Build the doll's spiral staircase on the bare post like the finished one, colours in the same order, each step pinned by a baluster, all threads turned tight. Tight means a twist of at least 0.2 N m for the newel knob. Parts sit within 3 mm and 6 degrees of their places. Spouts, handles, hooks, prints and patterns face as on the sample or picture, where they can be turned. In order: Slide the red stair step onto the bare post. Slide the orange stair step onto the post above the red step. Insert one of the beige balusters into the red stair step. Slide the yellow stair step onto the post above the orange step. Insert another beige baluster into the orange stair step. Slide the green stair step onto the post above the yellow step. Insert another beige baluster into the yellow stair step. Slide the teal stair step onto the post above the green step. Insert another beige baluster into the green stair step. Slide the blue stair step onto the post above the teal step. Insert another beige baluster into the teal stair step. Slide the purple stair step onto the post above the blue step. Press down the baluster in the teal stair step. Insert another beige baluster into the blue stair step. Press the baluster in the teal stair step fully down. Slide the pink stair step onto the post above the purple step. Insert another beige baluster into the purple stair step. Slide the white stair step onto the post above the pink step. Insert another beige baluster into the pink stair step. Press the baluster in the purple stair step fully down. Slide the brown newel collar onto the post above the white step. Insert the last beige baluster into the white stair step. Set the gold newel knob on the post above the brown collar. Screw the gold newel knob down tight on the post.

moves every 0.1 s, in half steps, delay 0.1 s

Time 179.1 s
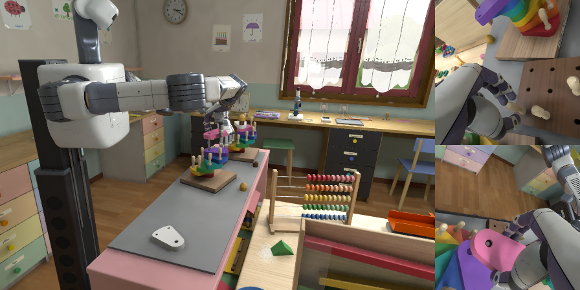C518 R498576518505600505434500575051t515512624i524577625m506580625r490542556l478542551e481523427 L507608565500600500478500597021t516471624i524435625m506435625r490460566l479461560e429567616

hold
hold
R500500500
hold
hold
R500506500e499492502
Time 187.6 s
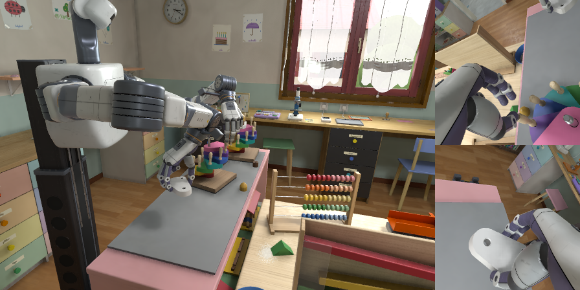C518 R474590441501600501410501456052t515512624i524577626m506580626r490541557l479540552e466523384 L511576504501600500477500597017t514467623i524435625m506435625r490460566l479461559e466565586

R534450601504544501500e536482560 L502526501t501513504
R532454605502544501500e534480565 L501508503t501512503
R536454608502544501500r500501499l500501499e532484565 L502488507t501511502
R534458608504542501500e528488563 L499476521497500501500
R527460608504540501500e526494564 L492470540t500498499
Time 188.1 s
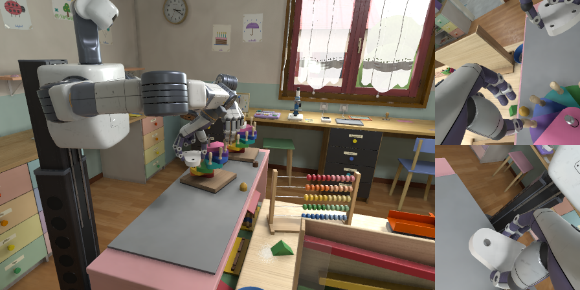C518 R482578468500600502400500493052t515512624i524577626m506580626r490542556l478542551e474519400 L512574506500600501478499597030t515480626i524435625m506435625r490460566l479461559e466563587

R525464609503540499500 L481490570t500493498
R527468609503538499500 L478512598t500492498
R532472613502528501500 L474538625
R532476613502514501500e517490600 L472552639t500497500
R529480608501506498500e513490607 L470564644
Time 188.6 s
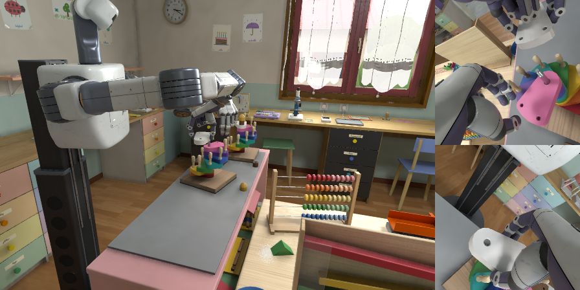C518 R489570497500600504402499520052t515512624i524577626m506580626r490543556l478542550e480518422 L506578531500600500477500597022t515472624i524435625m506435625r490460566l479461559e449564606

R526484601501502498500e505498604 L469568640
R522492587e502514596 L470572632
R520500573 L473572622
R515504554 L479562601
R510508538 L484550575
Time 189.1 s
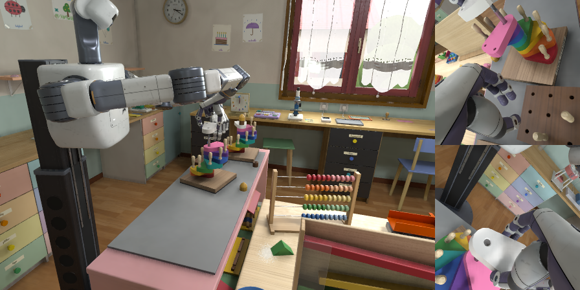C518 R494568518500600504402499521052t515512624i524577626m506580626r490543556l478542550e480520445 L498595564500600500478500597021t516471625i524435625m506435625r490460566l479461559e423558622

R506508519 L491532542
R504508508 L496518516
hold
hold
L500500500
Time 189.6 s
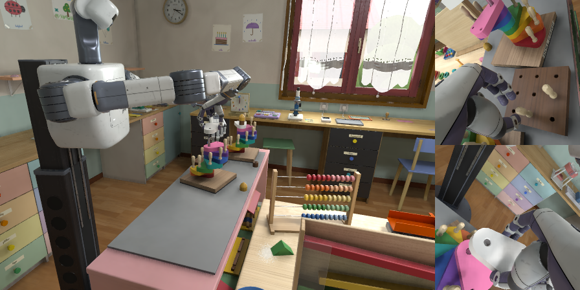C518 R495569521500600504402500521052t515512624i524577626m506580626r490543556l478542550e479521449 L497600569500600500478500597021t516471625i524435625m506435625r490460566l479461559e420557623

hold
hold
R500504500 L500506500
R498508499 L500514500
R498514499 L500530500
R498520499 L500540500
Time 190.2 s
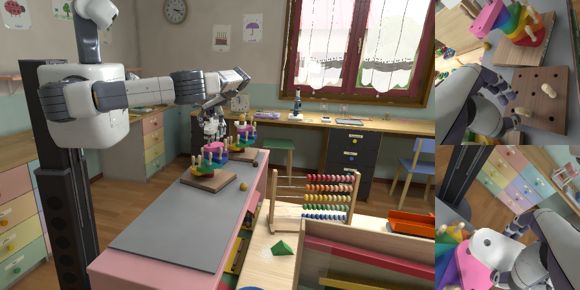C518 R494570521501600504402500521052t515512624i524577626m506580626r490543556l478542550e479522448 L497602569500600500478500597021t516471625i524435625m506435625r490460566l479461559e420558623

R498528499 L500536500
R500530500e501528496 L500522500
R500522500e501524498 L501510498
R500514500 Le502496501
hold
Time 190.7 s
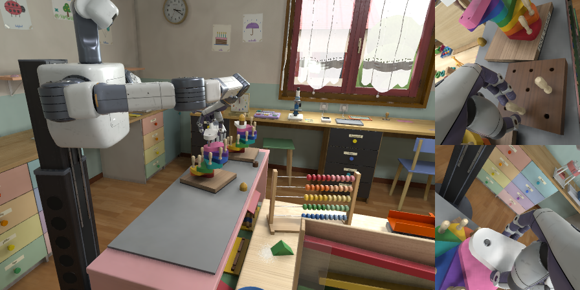C518 R494576521500600504402500521052t515512624i524577626m506580626r490543556l478542550e480527448 L497608569500600500478500597021t516471625i524435625m506435625r490460566l479461559e420560622

R500500500
hold
hold
R500504500
R500508500
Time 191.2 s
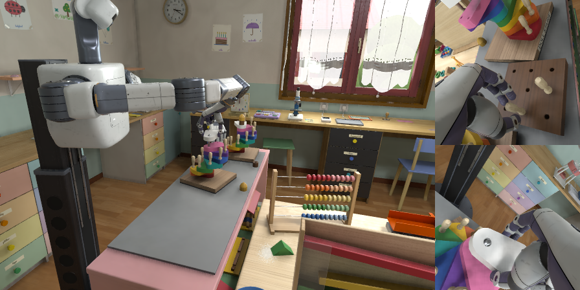C518 R494577521501600504402500521052t515512624i524577626m506580626r490543556l478542550e480527448 L497608569500600500478500597021t516471625i524435625m506435625r490460566l479461559e420559623

R500518500
R500526500
R500530500
R500526500
R500516500
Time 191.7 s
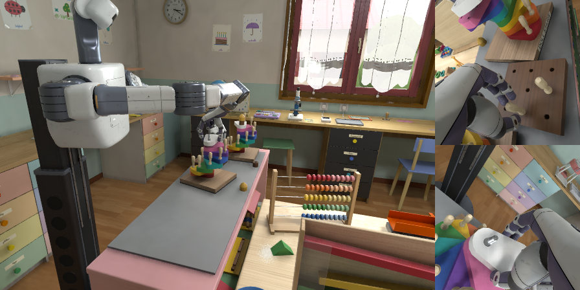C518 R494583521500600504402500521052t515512624i524577626m506580626r490543556l478542550e480530448 L497608569500600500478500597021t516471625i524435625m506435625r490460566l479461559e420559623

R500510500
hold
hold
hold
R500500500502502501500t501511499i500495499m499494499 L500500500500502500500t499494500i500505500m500505500
Rt499500500i500499500m500499500
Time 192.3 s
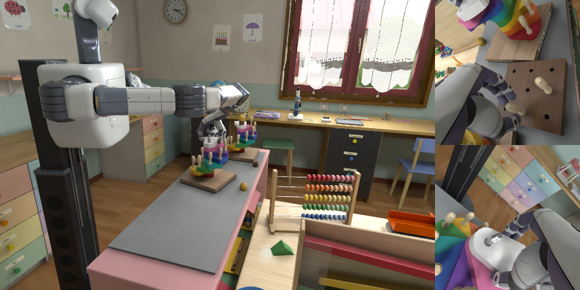C518 R494584521500600504402500521052t515512624i524577626m506580626r490543556l478542550e480531448 L497608569500600500478500597021t516471625i524435625m506435625r490460566l479461559e420559623

R500500500500502500500t500498500i500502500m500502500 Lt500494500i500505500m500505500
Rt500496500i500504500m500504500 Lt500494500i500505500m500505500
R500496500t500494500i500511500m500508500r500499502l500499501 L500500500500502500500t500494500i500505500m500505500
R500488500i500509500r500498506l501498505 Lt500496500i500506500m500505500
R504468499t500498500m500503500r500499505l500498504 L500496500t500496498i500502499m500502499
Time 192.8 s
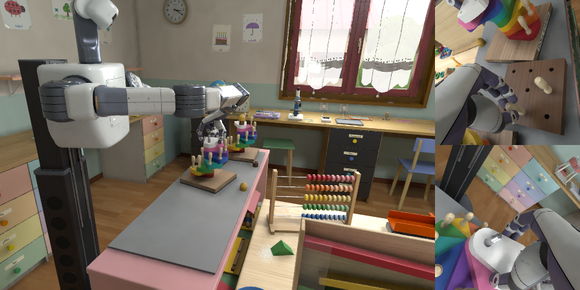C518 R494584521500600504403499522064t515506624i524585626m506586626r490542557l478541551e480531447 L497608569500600500479500598007t515464625i524442626m506442626r490460566l479461559e420559622

R513448498500502500500i500501500r500499503l501498506 L500488500t501491497i499502499m500503498r500500498l500500499
R530442498500510500500t500501500r500500502 L499470502t501487495i499503498m500505497r500500497l501500497
R548450496500522500500l501500504 L500450500t501487495i498505498
R570470489499542502500r500500502l500500502e499482502 L510426491t501488496m499506497r500500497l501499497
R585490482499562504500r500500502 L523408476r500500497l501500497
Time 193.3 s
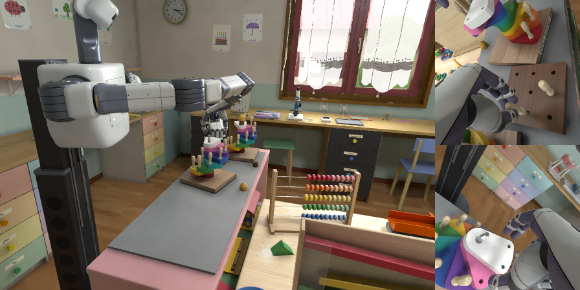C518 R502572520501600504406499533067t515506624i524588626m506588626r490541562l479539558e480525449 L497600569500600500479500598005t515462624i524442625m507443626r490460563l479461557e421557623

R591514467497574503500l500500501 L542400454i499506498
R583538453497582501500r500500502 L556402433498498499500r500500497l500500498
R570562434497590501500r500500502e510520384 L561412413e559512470
R558578421497596501500e501520362 L555420399497500501500r500499497l500499498e606502436
R538588422497590501500e488518366 L537432386
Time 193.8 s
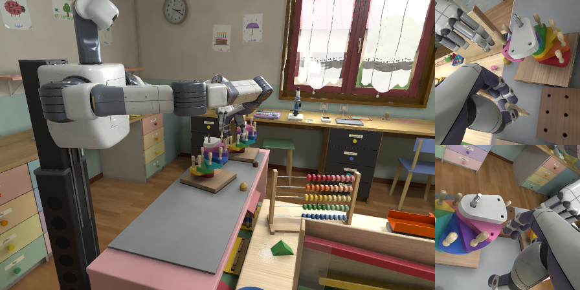C518 R522580509500600501450499587067t515506624i524588626m506588626r490541565l479539560e481529428 L509576554501600498478502598005t515462624i524442625m506443625r490460559l479460554e443558612

R524592434500578500500 L515448382
R514594448500550500500 L492464387499498497500r499499498l500499499
R508596460500522500500 L478480396
R504588476e494544492 L475498421
R504576484 L484510445r500499499l500499499
